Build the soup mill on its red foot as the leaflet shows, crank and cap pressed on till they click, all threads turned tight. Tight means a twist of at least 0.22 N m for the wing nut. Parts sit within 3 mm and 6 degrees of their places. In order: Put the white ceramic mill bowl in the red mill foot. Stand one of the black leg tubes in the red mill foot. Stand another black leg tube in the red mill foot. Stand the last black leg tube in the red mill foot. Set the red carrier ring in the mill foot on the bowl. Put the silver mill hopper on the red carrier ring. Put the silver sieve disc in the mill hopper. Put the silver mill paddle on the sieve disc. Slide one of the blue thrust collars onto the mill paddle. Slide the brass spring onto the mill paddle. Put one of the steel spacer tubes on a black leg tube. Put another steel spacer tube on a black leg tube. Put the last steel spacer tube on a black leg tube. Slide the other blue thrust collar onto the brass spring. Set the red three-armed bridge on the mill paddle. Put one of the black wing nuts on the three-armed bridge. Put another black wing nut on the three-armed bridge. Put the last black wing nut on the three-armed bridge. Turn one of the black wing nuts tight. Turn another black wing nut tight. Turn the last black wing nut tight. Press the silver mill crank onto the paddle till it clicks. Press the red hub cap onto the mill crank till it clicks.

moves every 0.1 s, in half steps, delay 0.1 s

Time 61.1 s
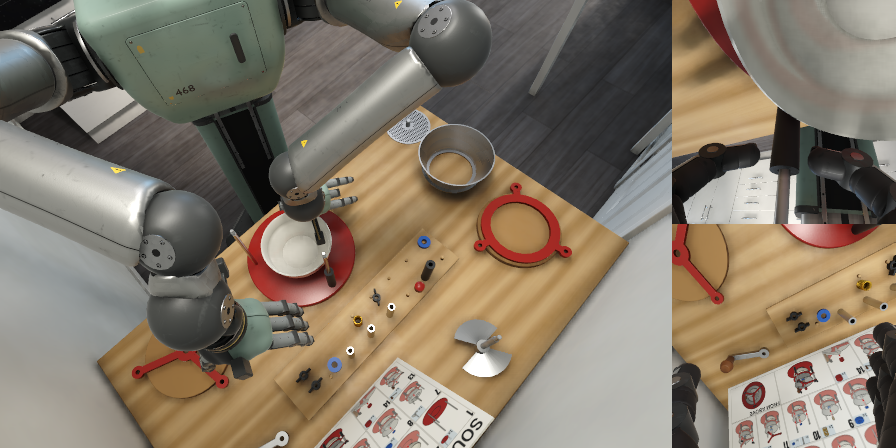C564 R458642273500600500593500537126t500425645i523574647m500574647r477574647e393557312 L469691360493587548402503481032t500526628i523402633m500476630r477401632e527582355

L503444478
L505436478500498500500
L520432475498486499500
L542436473496472499500
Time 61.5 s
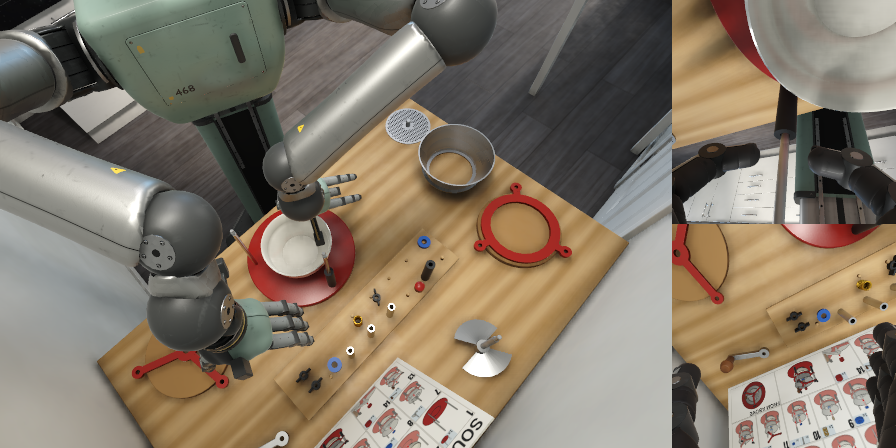C564 R458642273500600501593500537126t500425645i523574647m500574647r477574647e393557312 L470680355493587548402503480032t500526629i523397629m500476630r477398629e527575358

L565466466492460498500
L581498456490450497500
L586514454490446497500e560516555
L586516454491446495500
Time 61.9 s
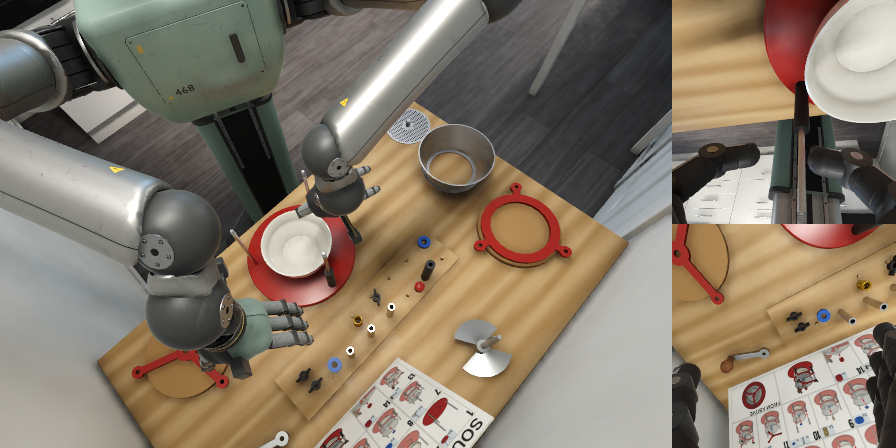C564 R458642273500600500593500537126t500425645i523574647m500574647r477574647e393557312 L483672347481590540412502453032t500526629i523397629m500476630r477398629e540572370

L584516453492446493500
L582518454492446493500
L582518453492446491500e540542538
L582516453492446491500e532540531
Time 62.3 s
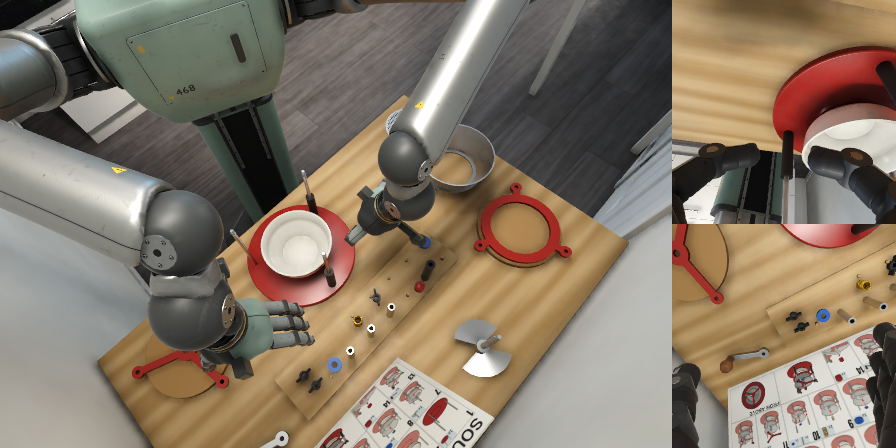C564 R458642273500600500593500537126t500425645i523574647m500574647r477574647e393557312 L502676336471593524438501421032t500526629i523397629m500476630r477398629e551576382

L582516453494446492500e525530527
L580516452495446490500
L573516456495450490500
L565514462495454490500
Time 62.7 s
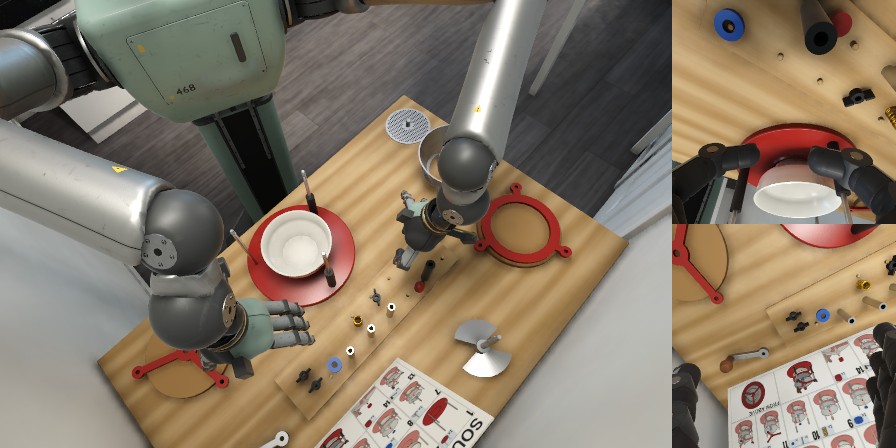C564 R458642273500600500593500537126t500425645i523574647m500574647r477574647e393557312 L523681324470595506480500402032t500526629i523397629m500476630r477398629e558585389

L549508471498466493500
L533504481499478496500
L516502490499488496500
hold
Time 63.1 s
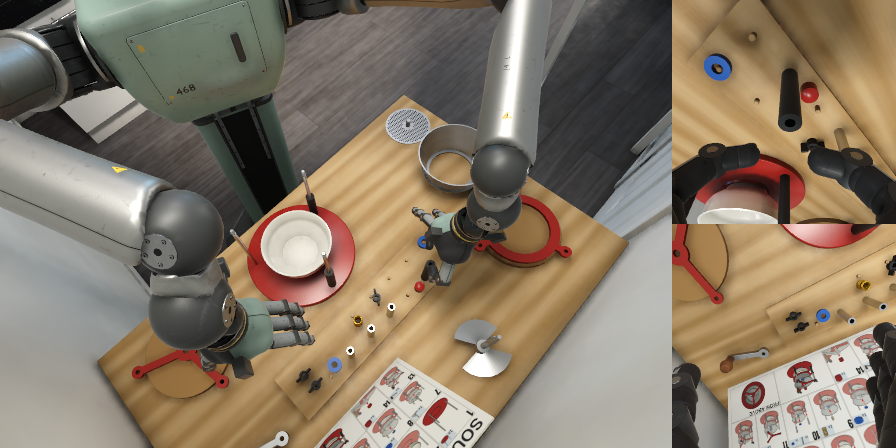C564 R458642273500600500593500537126t500425645i523574647m500574647r477574647e393557312 L533683318473596499502499400032t500526629i523397629m500476630r477398629e559586390

hold
hold
hold
hold
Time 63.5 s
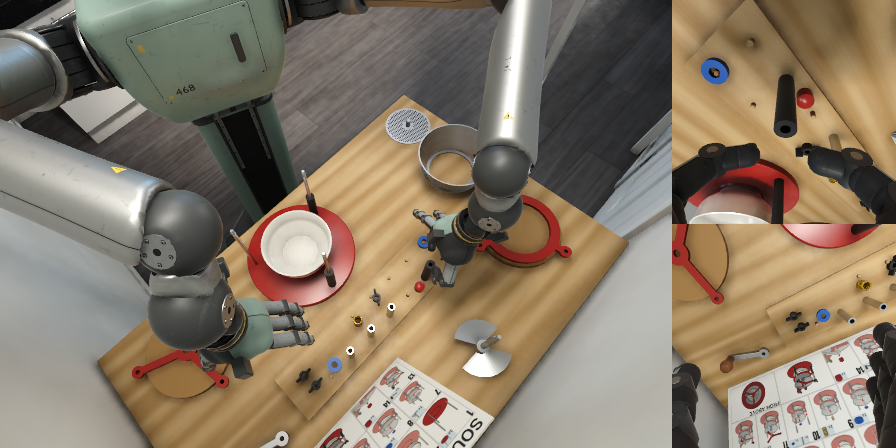C564 R458642273500600500593500537126t500425645i523574647m500574647r477574647e393557312 L534683318475597498504499400032t500526629i523397629m500476630r477398629e559586390

L497510501
L496522501
L496526501
L497526501
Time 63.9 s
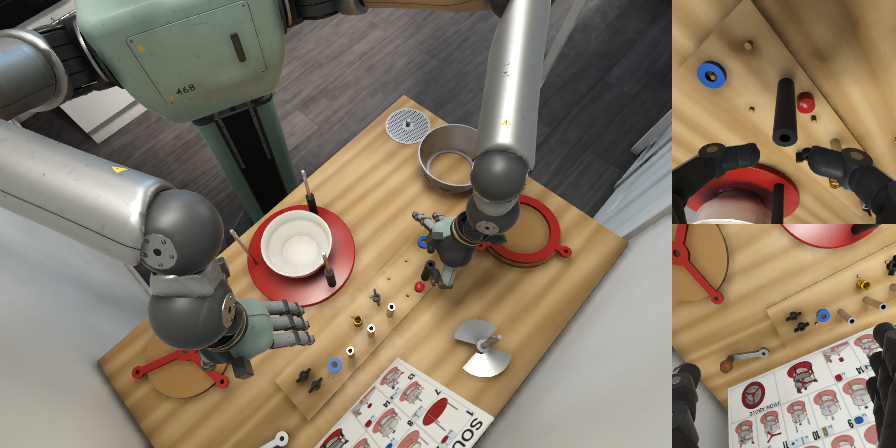C564 R458642273500600500593500537126t500425645i523574647m500574647r477574647e393557312 L534686318474597498504499400032t500526629i523397629m500476630r477398629e559588389

L497528503
L497524503
L497514503
hold
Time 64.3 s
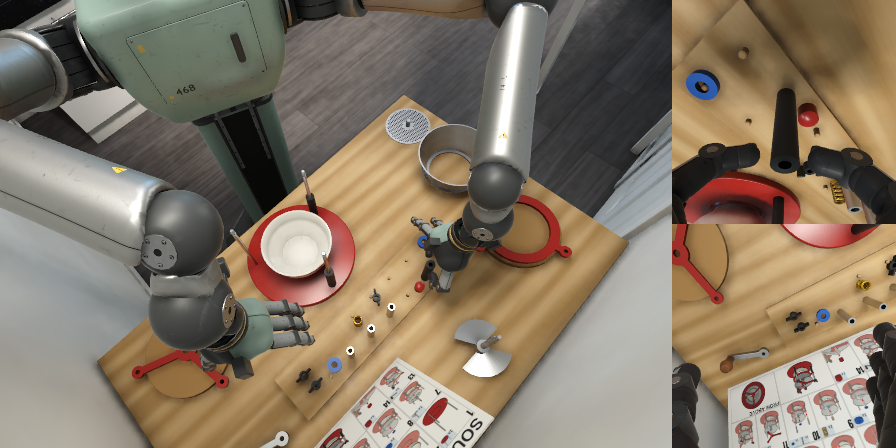C564 R458642273500600500593500537126t500425645i523574647m500574647r477574647e393557312 L534692318474597498504499400032t500526629i523397629m500476630r477398629e559591388

L497498501
Lt500498500m500501500
Lt500495500m500505500
Lt500492500m500508500
Lt500489500m500511500
Lt500500499m500501499
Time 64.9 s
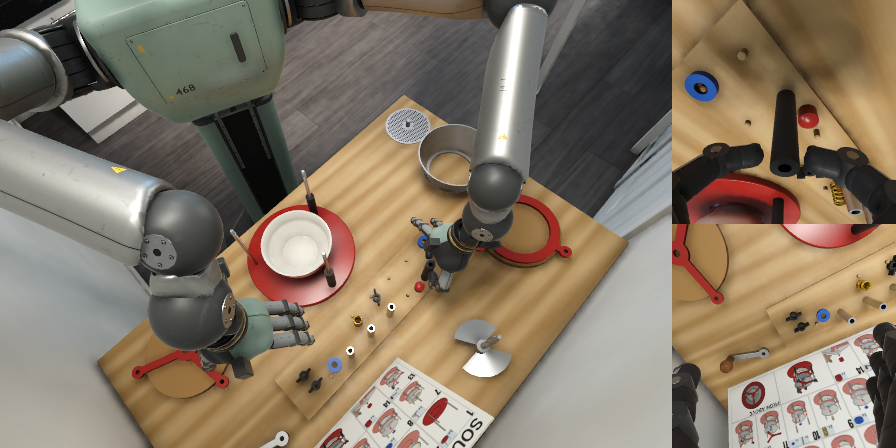C564 R458642273500600500593500537126t500425645i523574647m500574647r477574647e393557312 L534693318475597498504499400024t500522629i523397629m500480630r477398629e559591388

Lt500499498i500503502m500504498r500503503
Lt500498497i500506505m500507496r500506505
Lt500496497i500506505m500509496r500506505
L497496501t500494498i500506505m500508497r500506505
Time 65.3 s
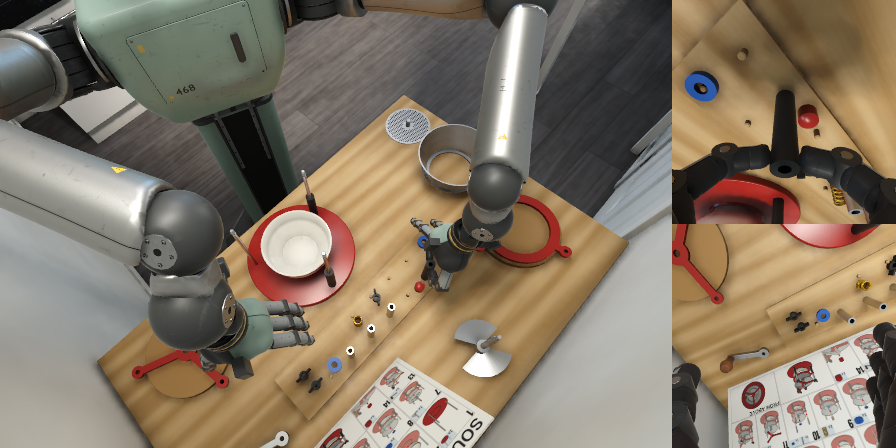C564 R458642273500600500593500537126t500425645i523574647m500574647r477574647e393557312 L534693318475597498504499400016t500519628i523401632m500485629r477402633e559591388

L497484501i500506505m500508497r500506505
L497470501t500494498i500507505r500507505
L497466501t500494498i500507504r500506504
L496472501i500505503m500509496
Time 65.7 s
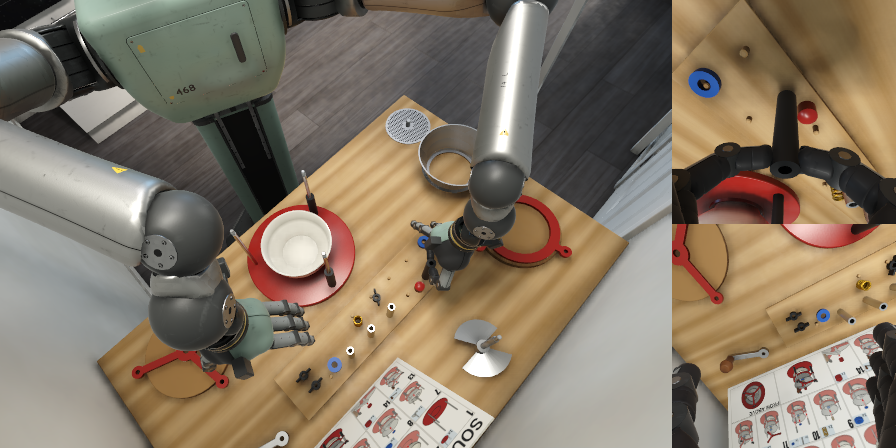C564 R458642273500600500593500537126t500425645i523574647m500574647r477574647e393557312 L534689318475597498504499400014t500518628i523409638m500485630r477409639e559589389

L497482501i500506504r500505503
L497492501i500507504r500505503
hold
Li500502501r500503502
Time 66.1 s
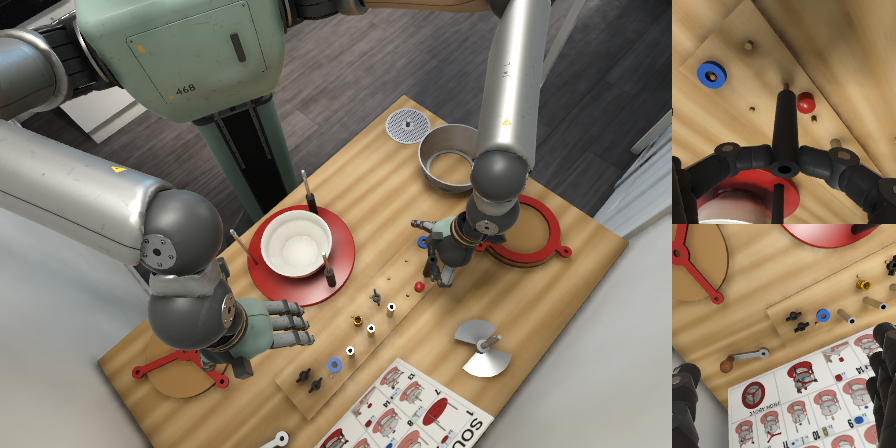C564 R458642273500600500593500537126t500425645i523574647m500574647r477574647e393557312 L534686318475597498504499400014t500517628i523415642m500485630r477414641e559588389

L493496502i500502501r500503501
L473486504e497490497
L452472506500498500500e495484496
L430460509500496500500r500503501e493480496
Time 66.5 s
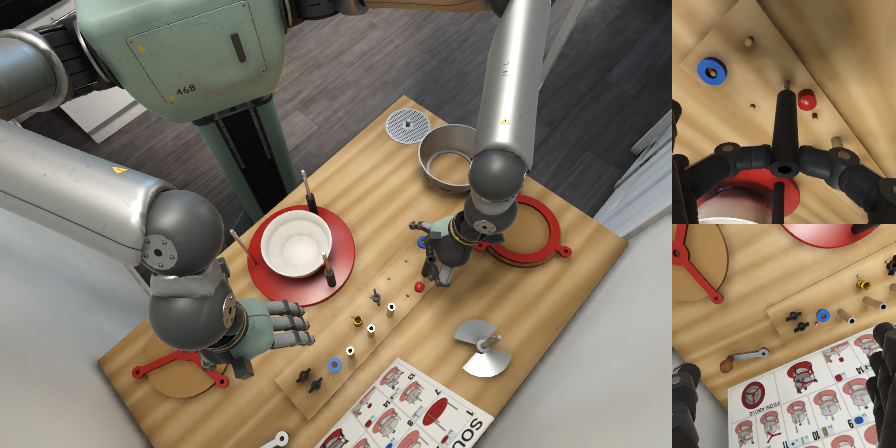C564 R458642273500600500593500537126t500425645i523574647m500574647r477574647e393557312 L532685318474597498504499400014t500517628i523419644m500485630r477418643e559587390

L417452509500496500500i500501500r500504502
L412450512500496500500
L410450511500496500500
L410452511500496500500i500502501
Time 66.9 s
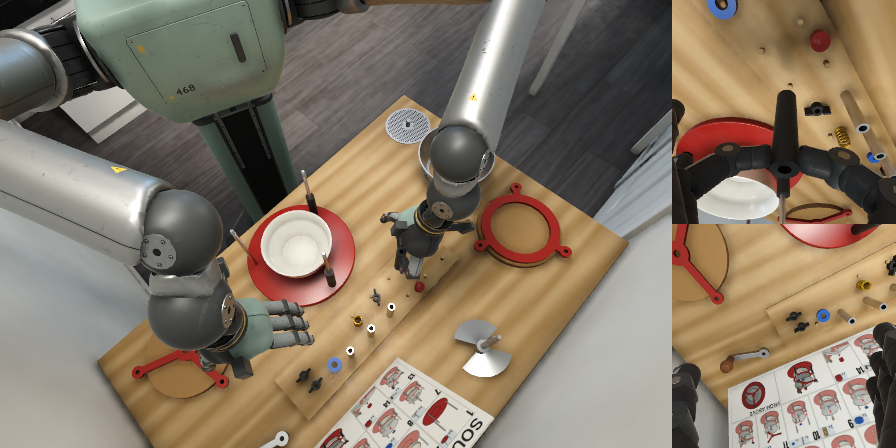C564 R458642273500600500593500537126t500425645i523574647m500574647r477574647e393557312 L513674320475597497507498400014t500517628i523420644m500485630r477422645e557582389

L411450510501496503500
L411450510501496503500
L408452511500496500500
L408454513500496500500e469472467
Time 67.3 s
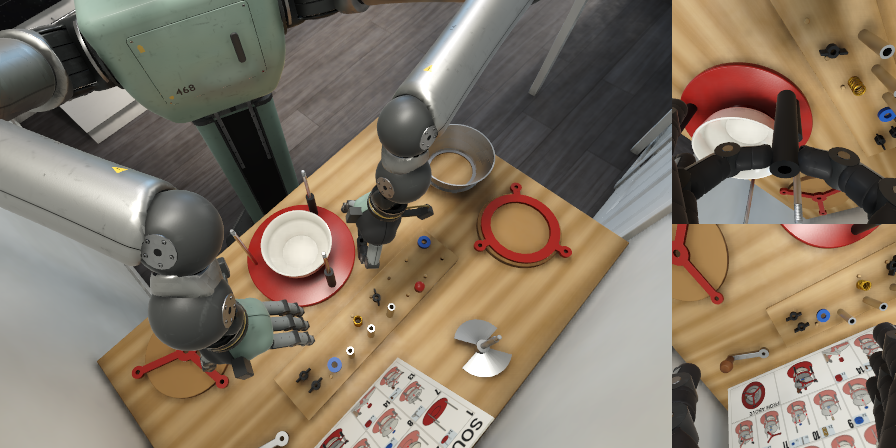C564 R458642273500600500593500537126t500425645i523574647m500574647r477574647e393557312 L496665322474597496510499401014t500517628i523422645m500485630r477422645e554579386

L408454513500496500500e467470466
L408456511499496502500e463472465
L408458511501496503500
L406458512502496501500
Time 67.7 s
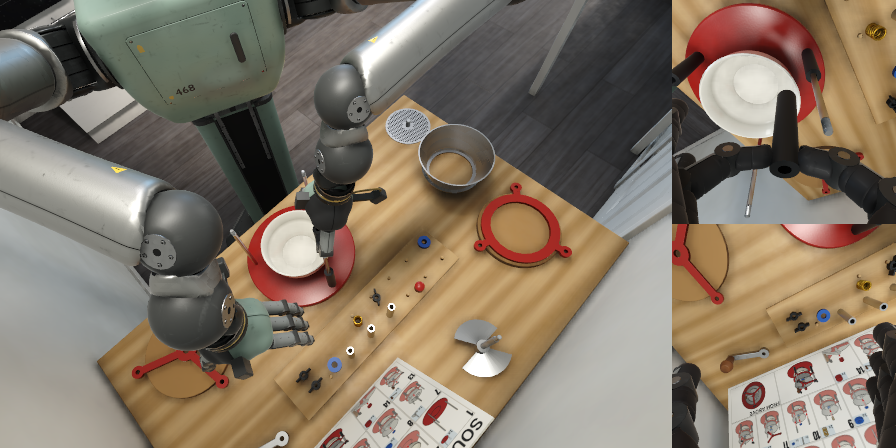C564 R458642273500600500593500537126t500425645i523574647m500574647r477574647e393557312 L474655324474596495514499401014t500517628i523422645m500485630r477422645e545571377

L406460512500496500500
L406462512499496502500
L406462512499496502500
L408462511500496500500
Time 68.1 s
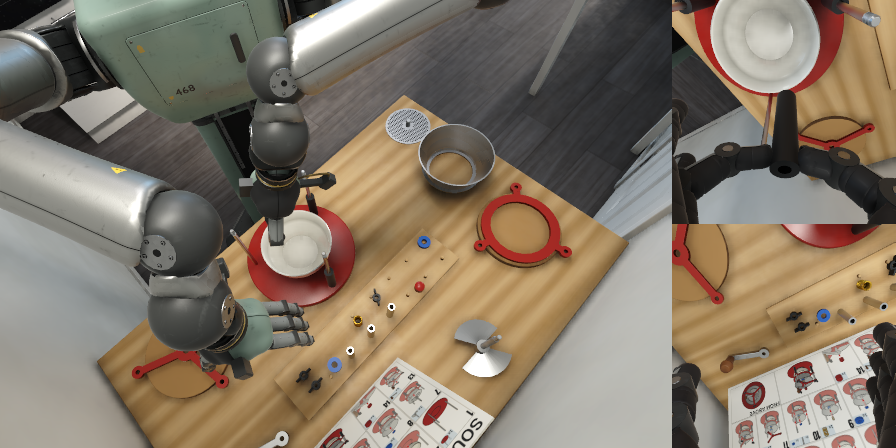C564 R458642273500600501593500537126t500425645i523574647m500574647r477574647e393557312 L456647326474596495517499401014t500517628i523422645m500485630r477422645e537567370

L415462511500496500500e440472471
L430470509499496502500e452478480
L450478507e467486485
L475488507
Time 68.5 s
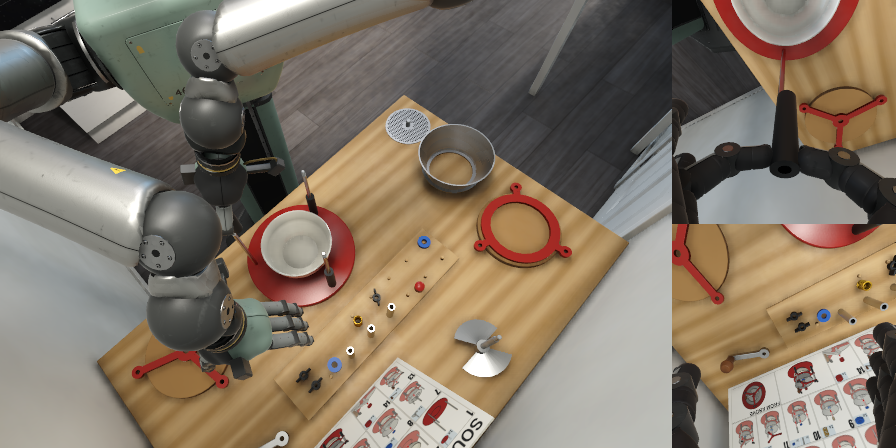C564 R458642273500600501593500537126t500425645i523574647m500574647r477574647e393557312 L438640328474596494520499402014t500517628i523422645m500485630r477422645e524561363

hold
L501500503
hold
hold
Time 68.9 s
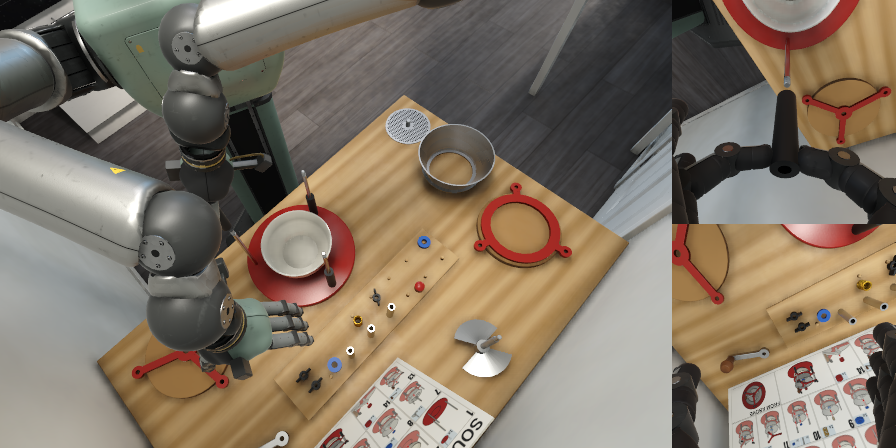C564 R458642273500600501593500537126t500425645i523574647m500574647r477574647e393557312 L434638328474596494520499402014t500517628i523422645m500485630r477422645e522560362

hold
L499500502
L501506503
L503510503502500501500
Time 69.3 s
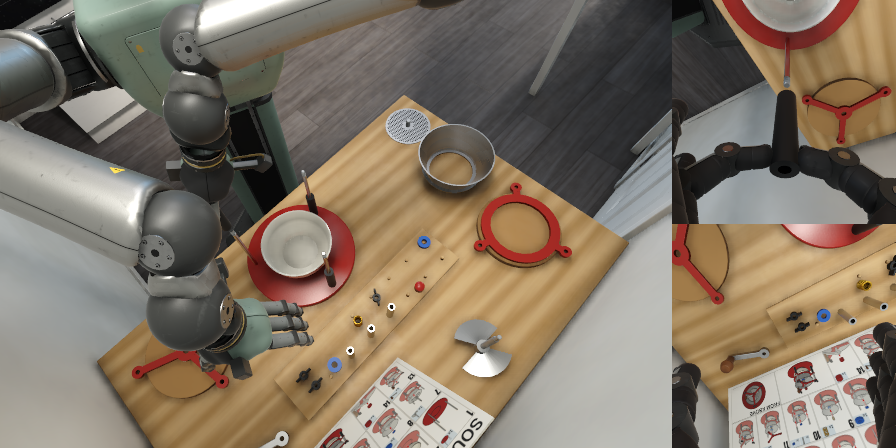C564 R458642273500600501593500537126t500425645i523574647m500574647r477574647e393557312 L434639328473596494520499402014t500517628i523422645m500485630r477422645e522560362

L503510503
L501508503
L499510502
L499510502
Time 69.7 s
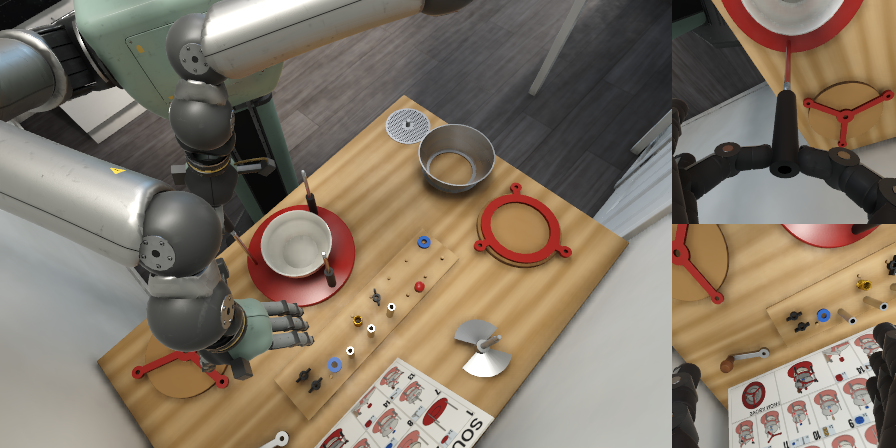C564 R458642273500600501593500537126t500425645i523574647m500574647r477574647e393557312 L435641328473596495520500402014t500517628i523422645m500485630r477422645e522562361

L499510504
L499510504
L499510502
L499510502
